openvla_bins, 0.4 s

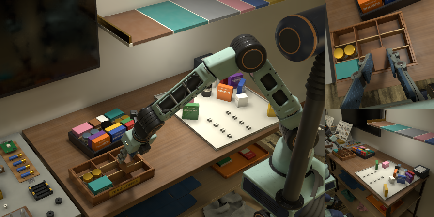R -128 169 1577, -32 48 82, 80 -33 51, 34. Base. Camera 1163, 3 -83 -56

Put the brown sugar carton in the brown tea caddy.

122 140 126 128 129 129 56 128 128 128
